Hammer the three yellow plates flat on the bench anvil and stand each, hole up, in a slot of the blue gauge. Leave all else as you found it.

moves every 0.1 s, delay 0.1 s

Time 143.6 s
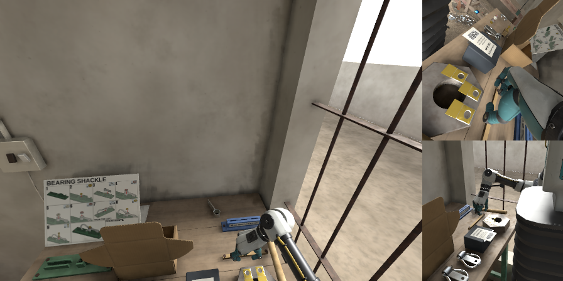C528 R535673337499600500400499491025t516519606i516575607m506544574r490540566l479539560e574631265

R502518484500499500500
R502515488
R501514493
R499512497
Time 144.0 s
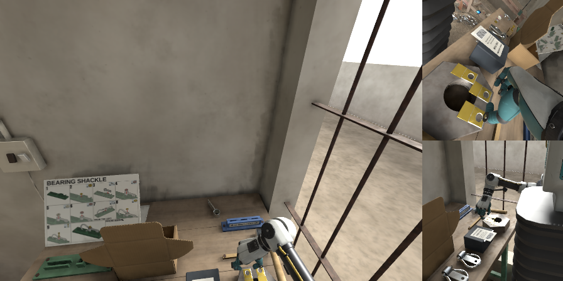C528 R536680331499600500400499491025t516519606i516575607m506544574r490540566l479539560e574633259

R499507499
hold
hold
hold
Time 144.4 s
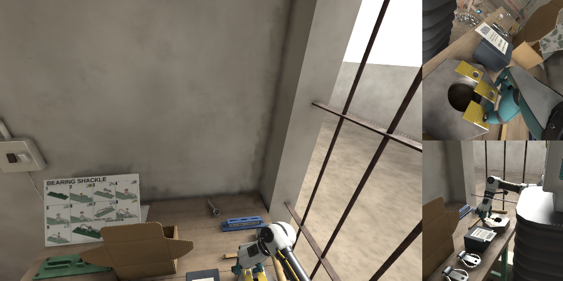C528 R536683331499600500400499491025t516519606i516575607m506544574r490540566l479539560e574633259

hold
hold
R500499500
R501499499
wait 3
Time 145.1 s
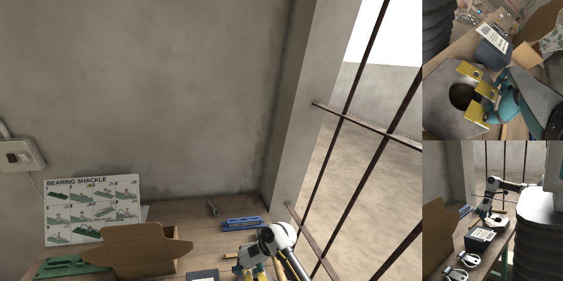C528 R537683330499600500400499491025t516519606i516575607m506544574r490540566l479539560e574633258

R499499500
hold
R499500500
hold
R499501500
R499500500
Rt501504500i501495500
Ri500495500
Ri500495500
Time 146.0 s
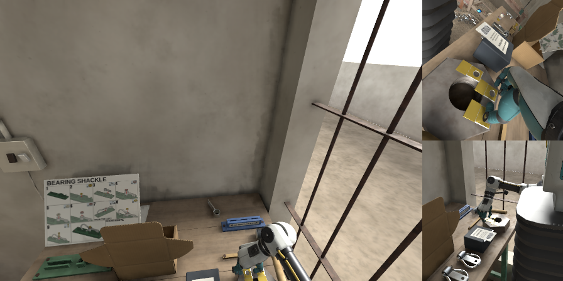C528 R537683331500600500400500491023t516520606i517573607m506544574r490540566l479539560e574633259

Rt500502500i500495500
Ri501495500
Rt500503500
Rt500503500i500495500
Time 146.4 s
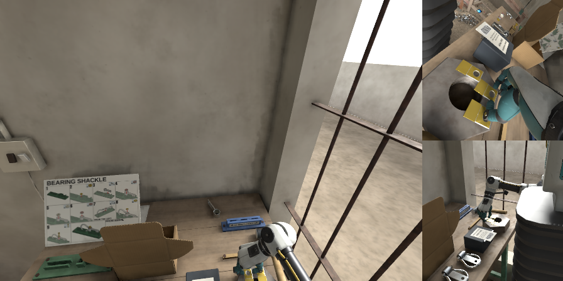C528 R537684331500600500400500491017t517523606i517567607m506543574r490540566l479539560e574633259

Rt501504500i500498500
Rt500501500m500500499r500500499
Rt500503499i501496498m500500497r500500497l500500497
Rl501500497
Rt500504498i501495498m500500497r500500497
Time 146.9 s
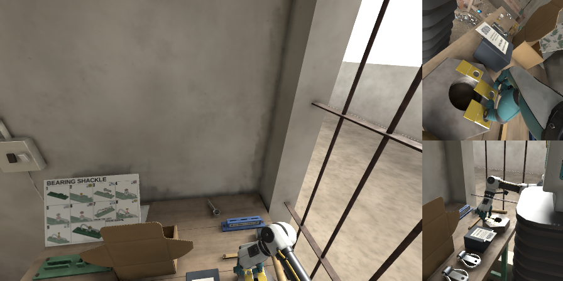C528 R537684331499600500400499491015t517524607i518566608m506544572r490540564l478539558e574633259

Rm500500497r500500497l501501498
hold
Rm500500497r500500497l500500498
R499498500m500500497r500500497l500500498
R499497500
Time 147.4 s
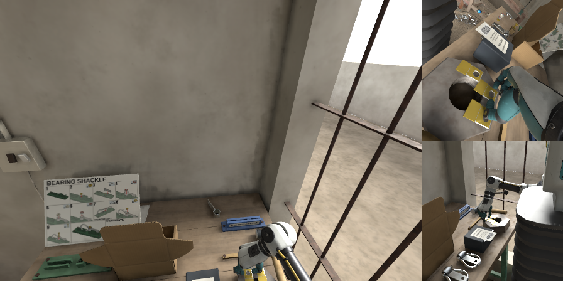C528 R537683331499600500400499491015t517525607i518567608m506544568r490540560l479540555e574633259

R499494501500500499500m500500497r500501498l500501498
R499490503
R498487504
R498484505m500501499r499501499l500501499
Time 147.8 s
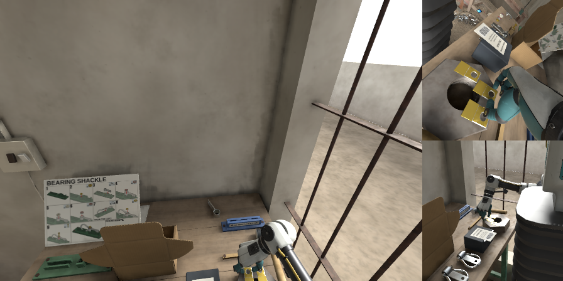C528 R537681331500600500400500491015t517525607i518567608m506544565r491541558l479541553e574633259

R499481506
R499478509
R498477511
R497479513
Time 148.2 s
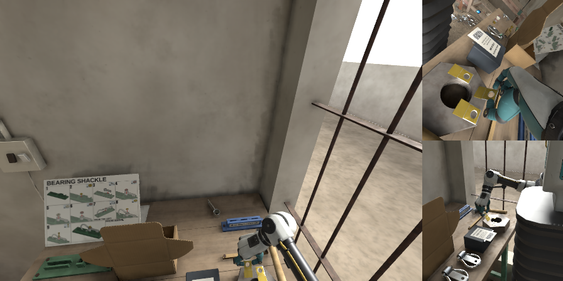C528 R536672335500600500400500491015t517525607i518567608m506545564r490542557l478542552e576631264

R498483513
R498490509
hold
hold
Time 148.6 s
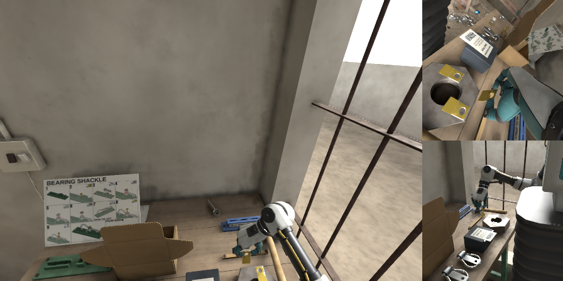C528 R536668339500600500400500491015t517525607i518567608m506545564r490542557l478542552e575630268

hold
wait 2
R497498511503500498500t499504498i501492497r500501500
R494498525506499496500t499506498i501490496
R491498540509498494500t499507497m500500499r500501499
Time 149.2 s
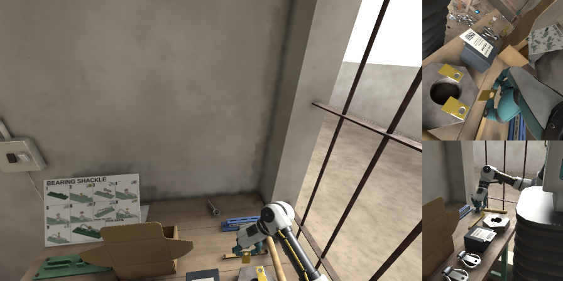C528 R536668340501600501400501491015t517525607i518567608m506545564r490542557l478542552e573630269

R489498549511497492500l500500499
R487497555513497491500i502490495
R487498557513497491500
R489501556512498492500
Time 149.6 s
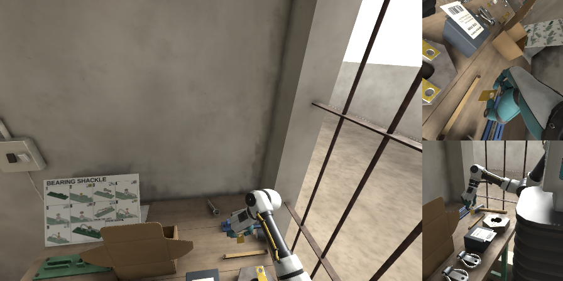C528 R532668360510598516401512488015t517525607i517567608m506545563r490543557l478542551e557629281

R491503552509499494500
R494505541505499497500
R496505530
R498503515
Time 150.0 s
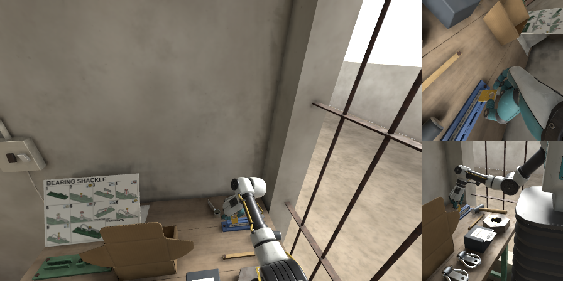C528 R529670383518595527403521487015t517525607i517567608m506545563r490543557l478542551e544617299

hold
hold
hold
R499498499501500500500
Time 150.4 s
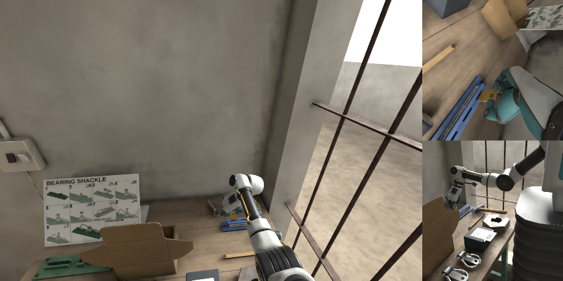C528 R529671386518595527403522487015t517525607i517567608m506545563r490543557l478542551e543616300

hold
hold
R500498499501501500500
R499498499503502500500
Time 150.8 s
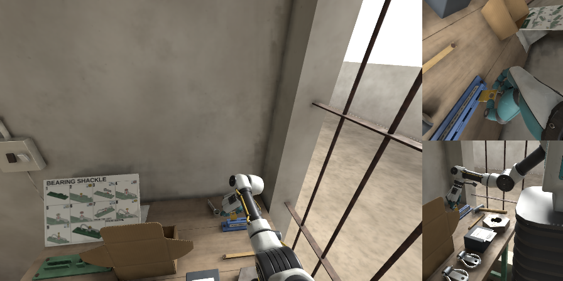C528 R529671386517594528403522488015t517525607i517567608m506545563r490543557l478542551e543616300

R499500499504502500500
R499502498
R499503498
R499502499
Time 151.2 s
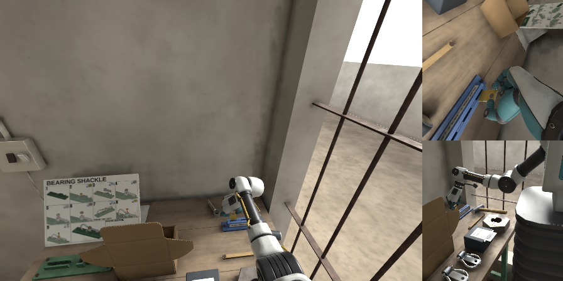C528 R529672386518593531403522491015t517525607i517567608m506545563r490543557l478542551e544618298

R498502499500500501500
R498501499
R499501499500500504500
R502501499499500509500
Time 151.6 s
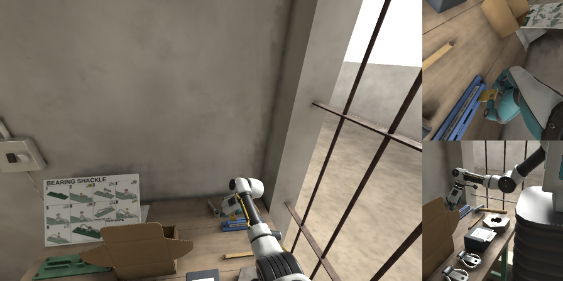C528 R528674386517593531403521491015t517525607i517567608m506545563r490543557l478542551e544618298

R505501499499500512500
R505502499499499511500
R503503499499500508500
R502503500500500505500
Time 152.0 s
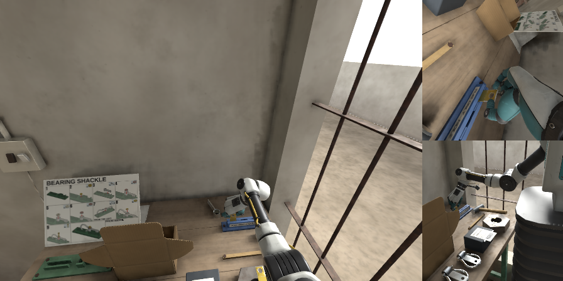C528 R529675386504595530401507490015t516525607i518567608m506545563r490543557l478542551e549617299

R500504499500500503500
R500504498
R500504498
R500504498
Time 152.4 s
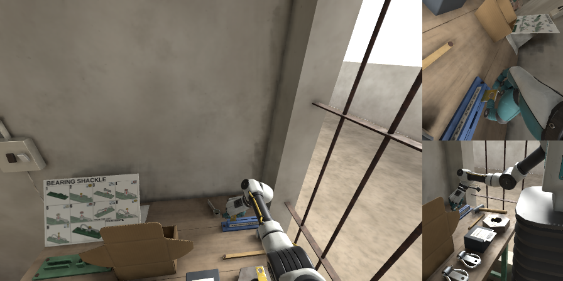C528 R530677386499596529401502490015t516525607i518567608m506545563r490543557l478542551e550615300

R499504499
R499503499
R499504499
R500504499
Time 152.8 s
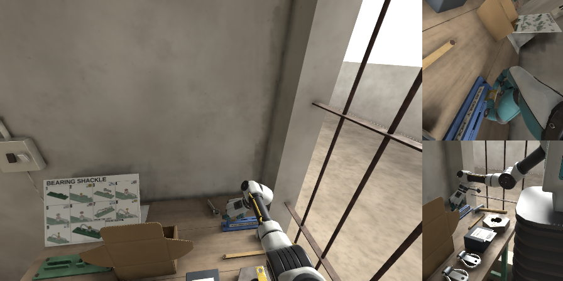C528 R530680386499596529401502490015t517525607i518567608m506545563r490543557l478542551e550615301

R500504499
R499503499
R499501499
R499498499
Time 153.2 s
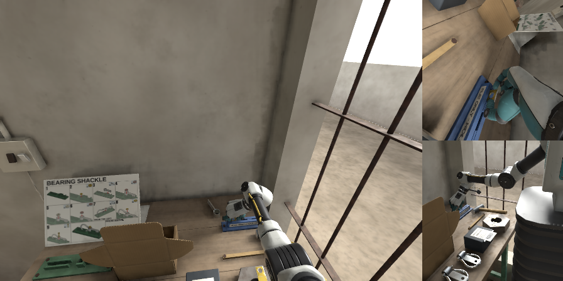C528 R530682386499596529401502490015t517525607i518567608m506545563r490543557l478542551e549614302

hold
hold
hold
hold
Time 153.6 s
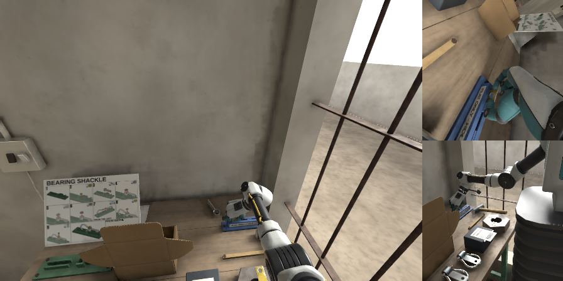C528 R530682386499596529401502490015t517525607i518567608m506545563r490543557l478542551e549614301

hold
Rt500504498i501495498
Rt500501500i500499500
Rt500498500i500502500
Rt499495500i499505500
hold
Rt499498500i499504500m500499504r500498502l500499501
Rt500500499m500499507r500499504l500499503
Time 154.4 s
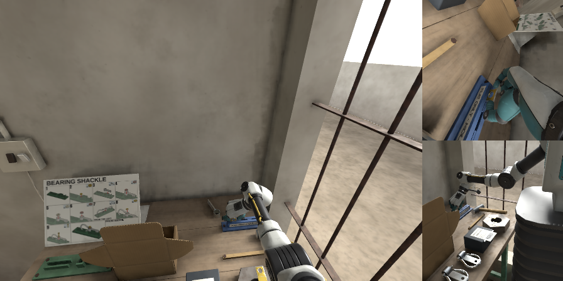C528 R530682386499596529401502490022t516521607i517571608m506545563r490543557l478542551e549614301

Rm500499507
R500491498m500500506r500499507l501499506
R500480497m500500504
R505471490i500500499m500500503l500500503
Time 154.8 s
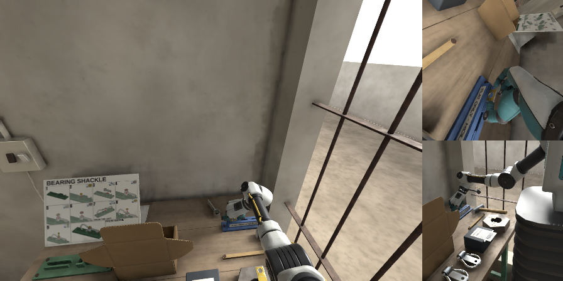C528 R530680386499596529401502490021t516521606i517572608m506543572r490541563l478540556e550616300

R512469479r500500502l500500502
R517473468499500500500
R521480457497500500500
R523490449494501500500t500497500i500503500l501499501
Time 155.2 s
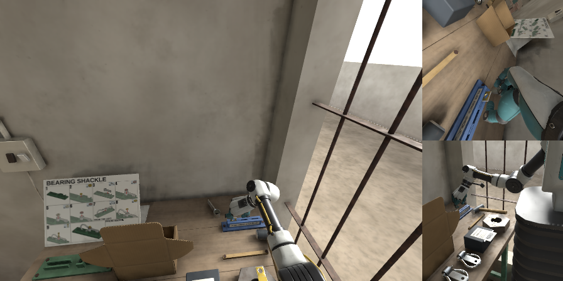C528 R535669377500596529401502490021t516521606i517572607m506543574r490540566l478540559e562624288

R521500444489501500500
R518507443486501500500
R515509446485501501500
R514509451486501500500
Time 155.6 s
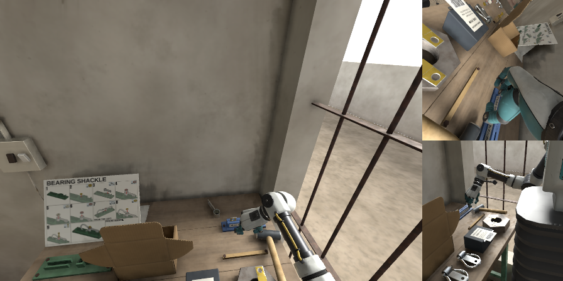C528 R543670354500599515400501491025t516519606i517575607m506543574r490540566l479539560e577627273

R511507460489501500500
R508505471492500500500
R503502485495500500500
hold
